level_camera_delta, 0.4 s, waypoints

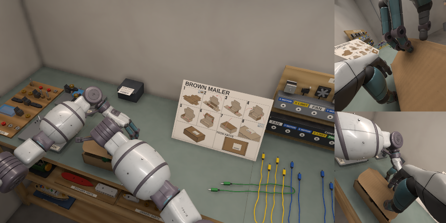R -203 859 720, 0 100 5, -4 -5 100, 42, tips 22 27 153, 30 89 155, 6 89 154. L -172 953 841, 18 97 -15, -95 21 25, 60, tips 21 -18 153, 30 -98 155, 5 -98 154. Base. Camera 1009, 2 68 74, 100 -3 0

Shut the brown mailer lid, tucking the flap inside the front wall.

R500511509518502500500t499500500i499499500m500500499 L501500500499499500501t500500500i500500500m501499500 B500500500
